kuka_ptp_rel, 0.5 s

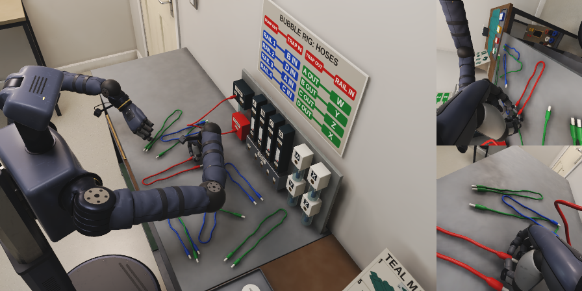R joints 72 22 -83 75 94 -60 -23, 555 -6 12, -18 -5 -98, 30 95 -10, 1, tips 17 34 106, 18 56 108, 7 44 70, -10 40 61, -21 40 56. L joints 69 64 -72 128 95 -47 -66, 438 112 135, 53 -22 -82, 38 93 0, 16, tips 15 -25 124, 15 -69 125, 6 -43 74, -10 -40 66, -21 -39 60. Torso joints 672. Base. Camera -78 -871 1157, 47 53 -71, 75 -66 0

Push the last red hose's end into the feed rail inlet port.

R: PTP_REL {A1 -3.28, A2 -0.27, A3 1.94, A4 -1.13, A5 0.80, A6 4.34, A7 -3.95}
R: GRIP(0.0)
R: SET_thumb({thumb_x 0.1, thumb_y 0.2, thumb_z 0.9})
R: SET_middle({middle_x 0.1, middle_y 0.1, middle_z -4.4})
R: SET_ring({ring_x 0.1, ring_y 0.9, ring_z -3.0})
R: SET_little({little_x -0.6, little_y 0.2, little_z -2.2})
L: PTP_REL {A1 -0.05, A2 -0.01, A3 -0.04, A4 -0.01, A5 -0.06, A6 0.05, A7 -0.01}
L: GRIP(16.6)
